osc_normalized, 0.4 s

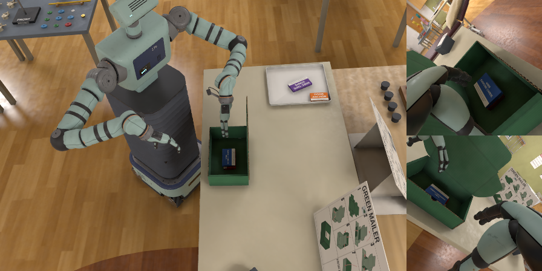R 440 -262 224, 6 3 -100, 88 47 7, 81, tips 13 -10 103, 18 89 104, 3 90 105. L 508 19 128, 2 -1 -100, -63 78 -2, 81, tips 13 17 99, 18 -96 100, 3 -97 102. Base. Camera 1245 -748 1519, -45 39 -80, 75 65 -11

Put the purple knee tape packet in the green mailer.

[0.000, 0.000, 0.000, 0.000, 0.000, 0.000, -1.00, 0.000, 0.000, 0.000, 0.000, 0.000, 0.000, 0.000, 0.000, 0.000, -0.349, 0.472, 0.016, 0.002, 0.006, 0.030, -1.00, 0.000, 0.000, 0.000, 0.000, 0.000, 0.000, 0.000, 0.000, 0.000, 0.000, 0.000, 0.000]
